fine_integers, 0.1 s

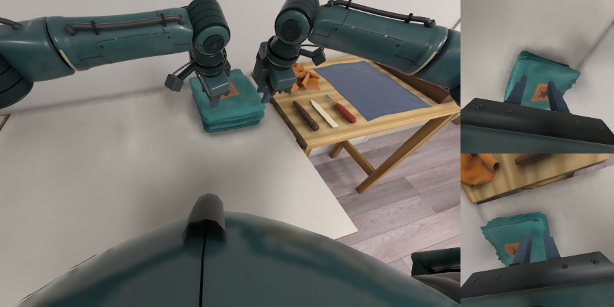R 544 -142 908, 34 7 -94, -92 -18 -35, 25. L 543 4 913, 43 4 -90, 83 37 42, 42. Base. Head -6 52. Camera 104 -8 1214, 62 -6 -78, -10 -100 0
54367,-14202,90772,-22009,18020,-3208,2480,54337,394,91276,15474,22969,4046,4219,0,0,0,-978,9006

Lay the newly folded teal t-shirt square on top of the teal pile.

54905,-14011,90740,-22635,18533,-2357,1769,56202,1164,91462,14068,23535,3518,4219,2,1,0,-972,9002
